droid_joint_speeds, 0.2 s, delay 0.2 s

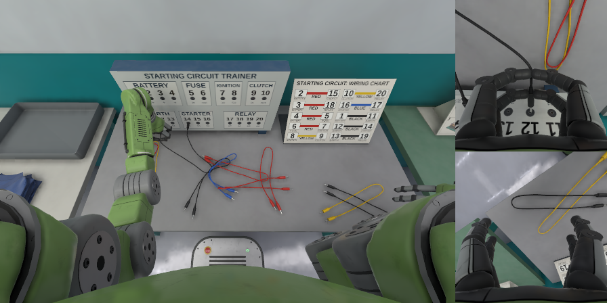R joints 71 7 48 63 66 -152 -67, 253 -646 979, 6 -3 -100, 49 87 0, 126, tips 18 -74 147, 18 74 147, -18 74 147, -18 -74 147. L joints 13 9 43 50 141 120 37, 581 303 897, 9 0 -100, -1 100 -1, 0, tips 19 6 131, 18 -7 131, -18 -10 129, -18 10 129. Torso joints 772. Base. Head 0 60. Camera 100 -1 1602, 50 0 -87, 0 -100 0

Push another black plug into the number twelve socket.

[0.01, 0.00, 0.00, 0.01, 0.00, 0.00, -0.01, 0.00, 0.000, 0.000, 0.000, 0.000, 0.000, 0.000, 0.000, 0.000, 0.000, 0.000, 0.000, 0.000, -0.01, 0.15, -0.08, -0.12, 0.00, -0.03, 0.03, 1.00, 0.000, 0.000, 0.000, 0.000, 0.000, 0.000, 0.000, 0.000, 0.000, 0.000, 0.000, 0.000, 0.002, 0.000, 0.000, 0.00, 0.00, 0.00]
